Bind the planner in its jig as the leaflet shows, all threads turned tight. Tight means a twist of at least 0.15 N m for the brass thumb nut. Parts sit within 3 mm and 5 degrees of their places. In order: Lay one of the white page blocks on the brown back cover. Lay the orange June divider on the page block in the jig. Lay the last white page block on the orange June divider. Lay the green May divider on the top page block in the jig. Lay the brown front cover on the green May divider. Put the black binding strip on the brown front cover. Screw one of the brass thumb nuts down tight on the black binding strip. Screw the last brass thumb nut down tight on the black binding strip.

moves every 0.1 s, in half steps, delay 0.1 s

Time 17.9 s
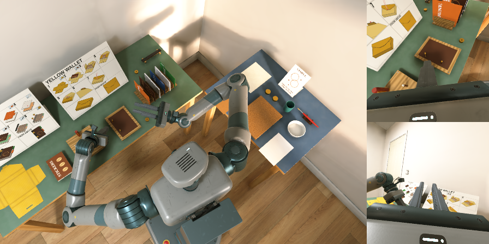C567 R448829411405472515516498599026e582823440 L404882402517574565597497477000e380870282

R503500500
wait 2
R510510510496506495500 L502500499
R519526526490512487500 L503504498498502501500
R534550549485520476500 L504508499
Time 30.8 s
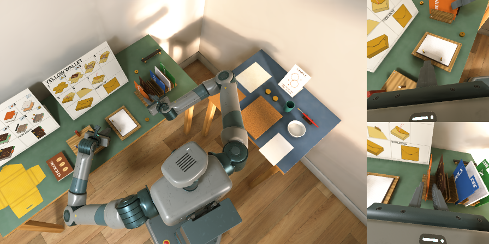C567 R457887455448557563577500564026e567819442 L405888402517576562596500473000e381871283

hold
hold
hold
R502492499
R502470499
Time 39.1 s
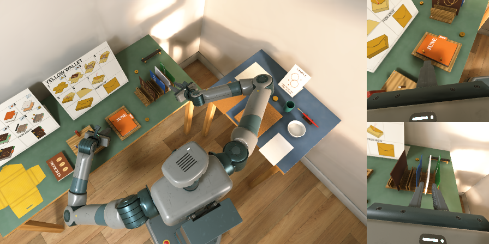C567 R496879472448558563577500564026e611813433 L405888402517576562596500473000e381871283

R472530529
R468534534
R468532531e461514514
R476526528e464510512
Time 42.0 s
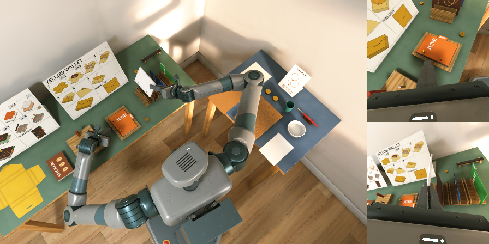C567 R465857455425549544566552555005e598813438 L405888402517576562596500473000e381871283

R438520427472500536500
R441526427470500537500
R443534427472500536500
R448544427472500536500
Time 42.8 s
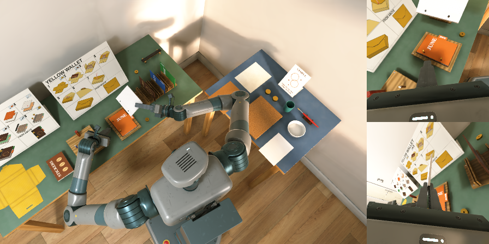C567 R444869431409527530536588530005e589851427 L405888402517576562596500473000e381871283

R459574431471500534500
R460574430471500534500
R462572436474500535500
R473566450479500526500
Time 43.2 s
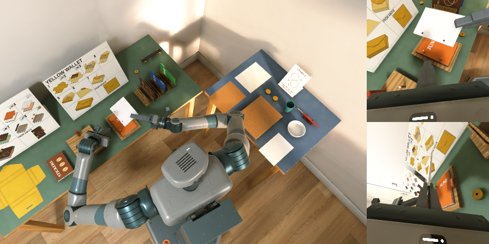C567 R436881419404513526517598514005e585876408 L405888402517576562596500473000e381871283

R483556468488502517500
R494536485493502508500
R500518493
hold
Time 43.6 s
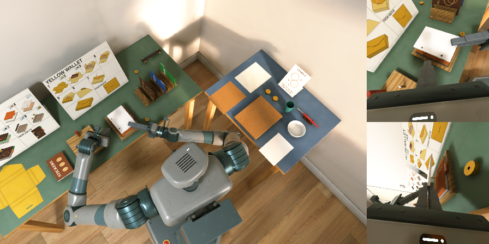C567 R432892412403503526504600504005e582891388 L405888402517576562596500473000e381871283

hold
hold
hold
R503500500501500502500
R504504499
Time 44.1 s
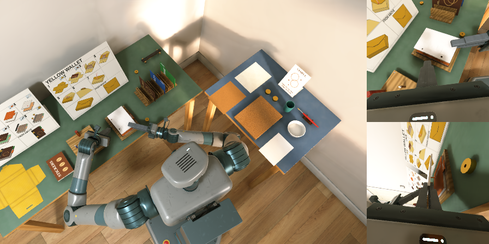C567 R432893412404503526504600503005e582892387 L405888402517576562596500473000e381871283

R504510499503500500500
R503512498
R502512499505500496500
R500510497508500491500
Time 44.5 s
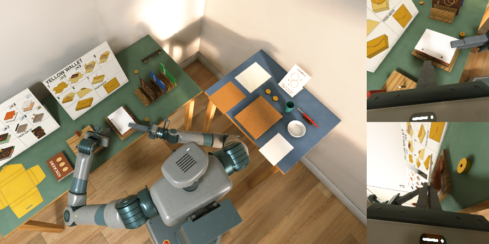C567 R432895412404503526504600504005e582893386 L405888402517576562596500473000e381871283

R502508499510500487500
R502504499
hold
hold
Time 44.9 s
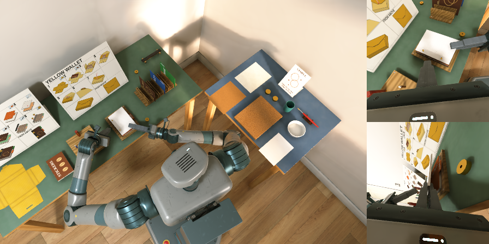C567 R432896412404508526510599509005e582891390 L405888402517576562596500473000e381871283

hold
R502496499500500500510
R502496499500500500508
hold
hold
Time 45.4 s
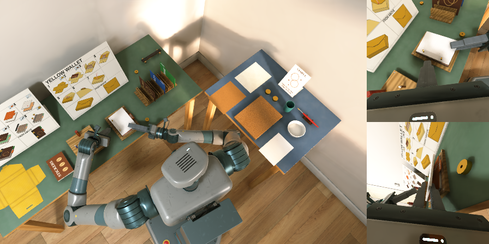C567 R432896412404508526511599509013e582890391 L405888402517576562596500473000e381871283

R512498496
R536494491
R560490487503500498513
R574482489508500494500
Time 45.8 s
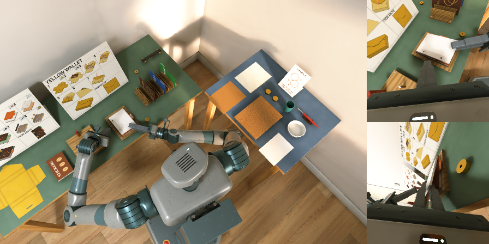C567 R434896412404508526511599509013e584890390 L405888402517576562596500473000e381871283

R572476499514500485500
R558470514520500477500
R544464529526500468500
R540466540529500466500
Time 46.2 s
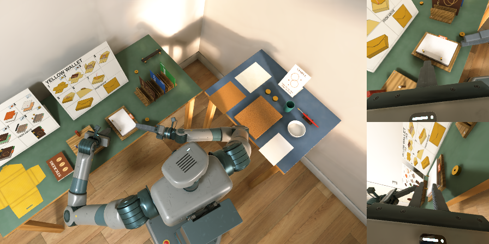C567 R445892411405513527518597516026e594883397 L405888402517576562596500473000e381871283

R546470548530500463500
R556474558530500463500
R563476568531500462500
R570480580531500462500
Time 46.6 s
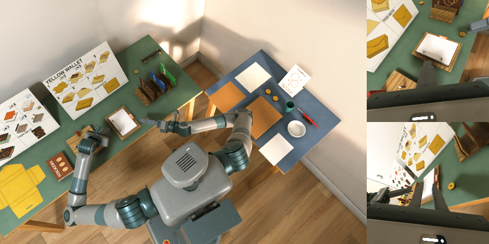C567 R453887419409528531538587532026e597866414 L405888402517576562596500473000e381871283

R575484587531500462500
R579486593530500463500
R581488595530500463500
R582488596531500464500
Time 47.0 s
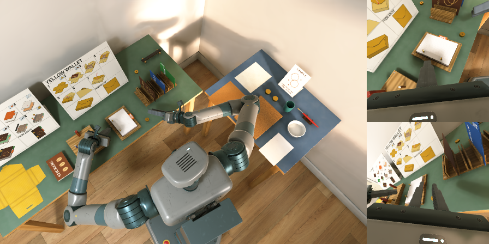C567 R465884433417541538555569546026e604847425 L405888402517576562596500473000e381871283

R582486596531500464500
R582486596532500463500
R582484596531502462500
R583484595531502462500
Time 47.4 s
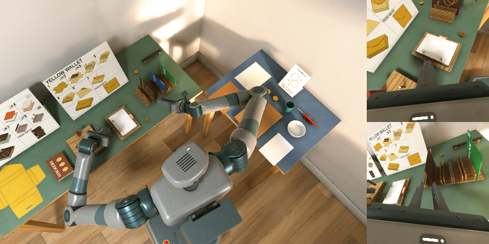C567 R477883448425549545566550556026e611832428 L405888402517576562596500473000e381871283

R583484595530500463500
R583484595530500463500e527438502
R578484591529500466500e521444502
R567484577526502471500e517460500
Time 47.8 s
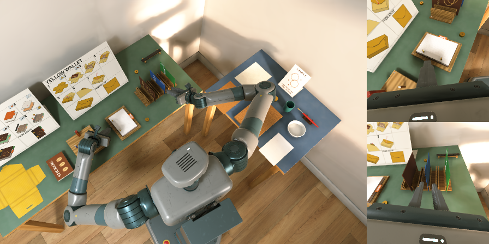C567 R493880466439556556575520563026e617821429 L405888402517576562596500473000e381871283

R550488557519502478500
R528492531510500487500
R512496513505500494500
hold
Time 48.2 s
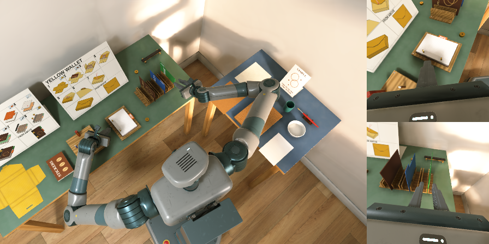C567 R502879477447557562577502564026e620815428 L406888402517576562596501473000e381871283

hold
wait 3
R499498496
hold
hold
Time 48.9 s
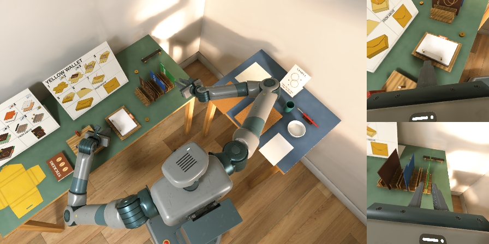C567 R503878478448557563577500564026e620815428 L406888402517576562596500473000e381871283

hold
R492508509
R483518520
R471530532
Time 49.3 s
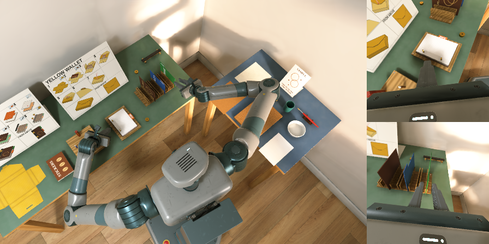C567 R503879478447557563577500564026e619815428 L406888402517576562596501473000e381871283

R466534535
R470534533
R476528528500502500500
R485516516
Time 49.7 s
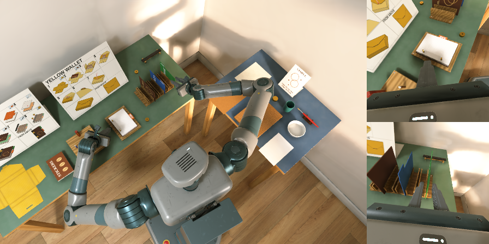C567 R498884484448557563577500564026e613818431 L405888402517576562596500473000e381871283

hold
R498500501500500500500
R502498499500500500474
hold
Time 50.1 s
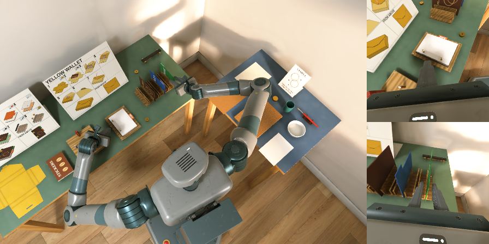C567 R496887486448557563577500563026e610820432 L406888402517576562596500473000e381871283

hold
hold
R500492497
R500470497
R502442499
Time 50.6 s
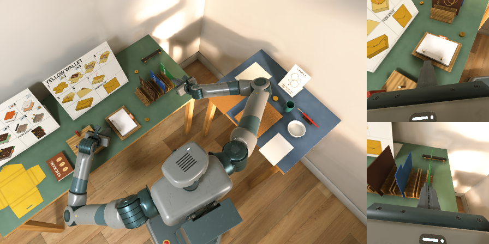C567 R496887487448557563577500563001e610820432 L405888402517576562596500473000e381871283

R500408500
R499386498
R498370497498500501500
R492372489495500504500
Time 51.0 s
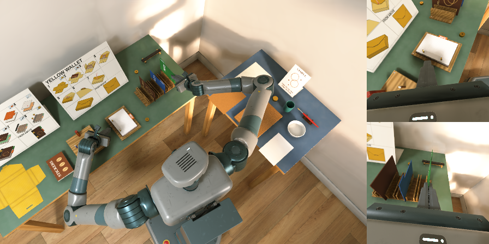C567 R496874487448557563577500563001e612813433 L405888402517576562596500473000e381871283

R472392469490500513500
R448422444481500522500
R429462425476500528500e472500513
R422488419472500533500e465518514
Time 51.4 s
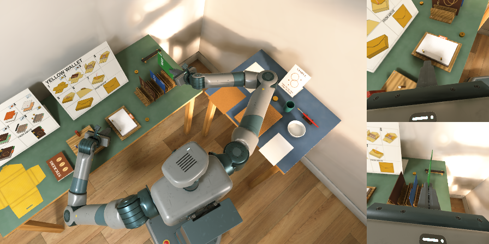C567 R492856482445557560577508563001e613804433 L406888402517576562596501473000e381871283

R418508414472500536500
R418512414472498536500
R420514413472498536500
R420510413472500536500
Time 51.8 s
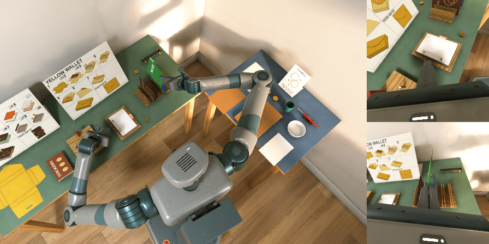C567 R478855469434554551573533560001e607809435 L405888402517576562596500473000e381871283

R420510413469500536500
R420512413469500536500
R422516416471500534500
R425520416472500536500
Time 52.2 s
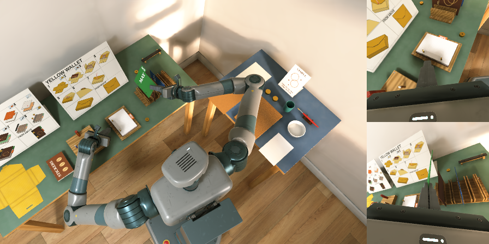C567 R464857454423548542564557552001e600820436 L405888402517576562596500473000e381871283

R429526418472500536500
R435534419472500536500
R440544423472500536500
R445552423472500536500
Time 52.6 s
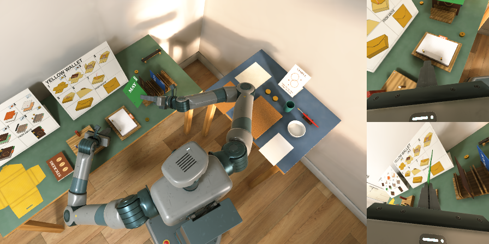C567 R451862441414537535550577540001e592838433 L405888402517576562596500473000e381871283

R449562425472500536500
R453568427472500536500
R457574430472500536500
R460574430472500536500
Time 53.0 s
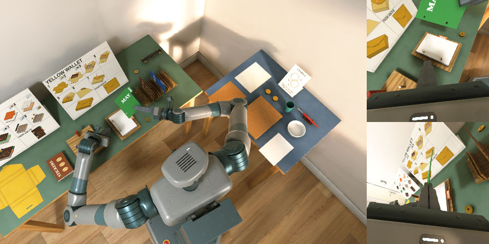C567 R442872428408524530532591525001e588861421 L405888402517576562596500473000e381871283

R461576432472500536500
R462574436472500533500
R472568449479500526500
R483556468486500518500
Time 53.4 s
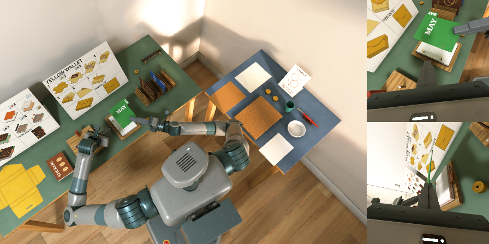C567 R435883418404511527514598511001e584884399 L405888402517576562596500473000e381871283

R495536484
R500518493
hold
R500498500500502500500
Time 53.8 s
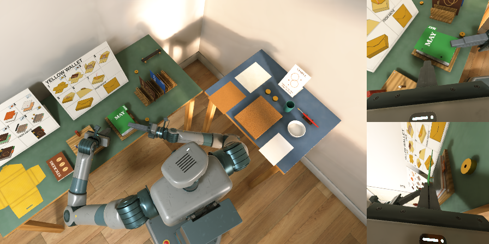C567 R432893412403503526504600503001e581893385 L405888402517576562596500473000e381871283

hold
R502496499
hold
R504498499
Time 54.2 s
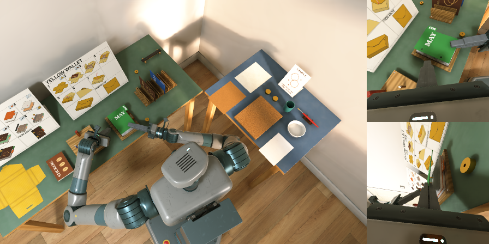C567 R432893412404503527504600503001e581894384 L405888402517576562596500473000e381871283

R506500501
R507500502
R504502502
R503506500502500499500
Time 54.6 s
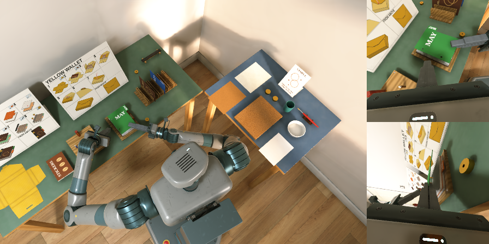C567 R432893413404503527504600503001e581894384 L405888402517576562596500473000e381871283

R502510499503500498500
R500510497506500495500
R500506497514500485500
R500504497520500477500
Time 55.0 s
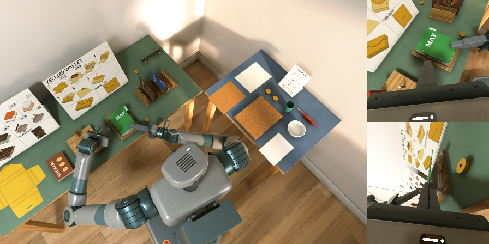C567 R432895413404505527506600505001e582894384 L405888402517576562596500473000e381871283

R502500499
R503502500509498488500
hold
hold
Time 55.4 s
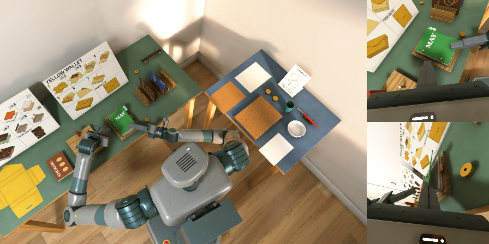C567 R432896413404512527516598514001e581889392 L405888402517576562596500473000e381871283

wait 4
R504498499
hold
hold
R503498500500502500510
R503498500500500500509
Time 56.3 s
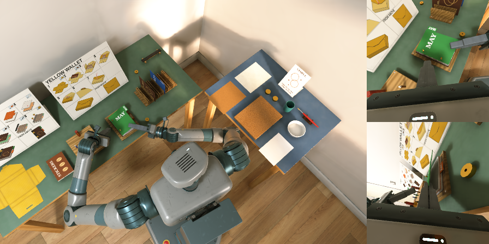C567 R432896412404512527516598514001e582888393 L405888402517576562596500473000e381871283

R504498499
R519496496500500500500
R542492489500500500517
R563486488503500498500
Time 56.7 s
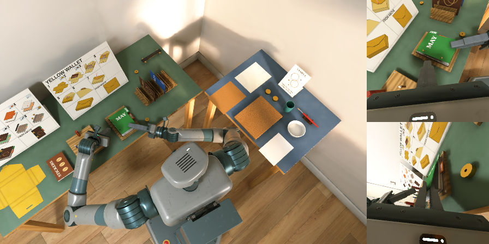C567 R433895412404512527516598514010e582888393 L405888402517576562596500473000e381871283

R579490489506502491500
R578482501512500483500
R564468519519500476500
R548464537526500468500
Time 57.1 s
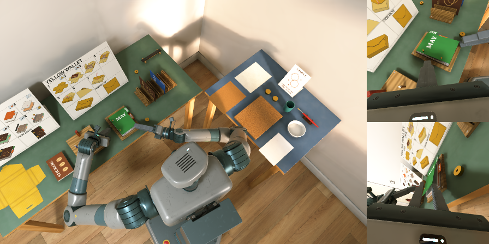C567 R444893411405515528520597517026e593885395 L405888402517576562596500473000e381871283

R540466543529500466500
R538472544531500464500
R536476545528500464500
R536482548530500463500
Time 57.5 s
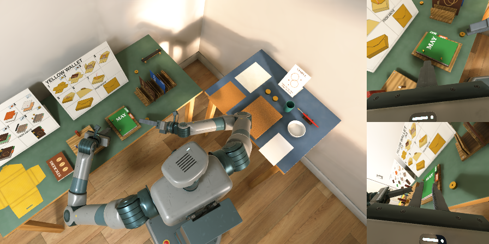C567 R451887418409528531537587531026e596870411 L405888402517576562596500473000e381871283

R534486552528500464500
R533488550531500464500
R532488553529500466500
R533486550529500466500
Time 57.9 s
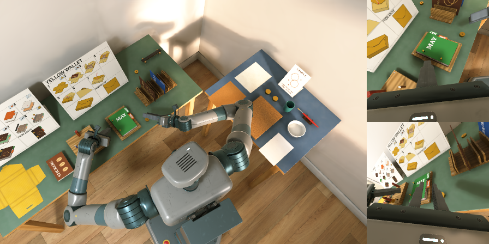C567 R456885425416539537553573543026e596857422 L405888402517576562596500473000e381871283

R533486550528500464500
R533486550528500464500
R532486553530500463500
R532484553531500464500
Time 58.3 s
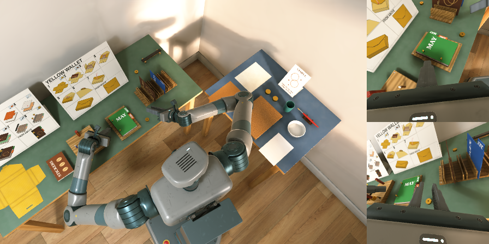C567 R463883435426550545567549556026e594846429 L405888402517576562596500473000e381871283

R534484552531500464500
R534484552529502466500
R534484552528502464500
R530486547526502468500
